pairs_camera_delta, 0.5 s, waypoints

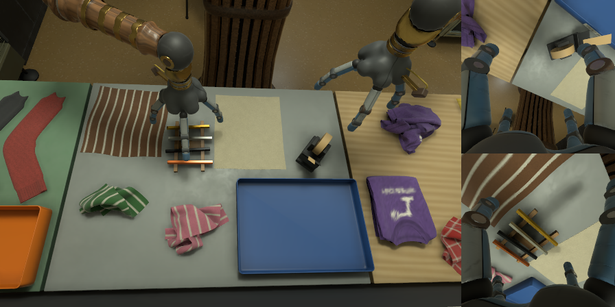R -145 -114 815, -7 42 90, 100 -3 9, 195, tips 0 -109 179, 146 0 158, 0 109 179, -146 0 158. L 368 -174 725, -7 37 93, -25 89 -38, 195, tips 0 110 179, 110 0 179, 0 -110 179, -110 0 179. Base. Camera 800, 7 -37 -93

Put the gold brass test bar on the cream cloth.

R: position x=-3 y=+12 z=+35 rotation rx=+0.8 ry=-0.2 rz=-0.4 grip=-24 thumb thumb_x=+0 thumb_y=+15 thumb_z=+0 index index_x=+0 index_y=+0 index_z=+0 middle middle_x=+0 middle_y=-12 middle_z=+0 ring ring_x=+0 ring_y=+0 ring_z=+0 | L: position x=+0 y=+0 z=+0 | base forward=+0 left=+0 turn_left=+0.0
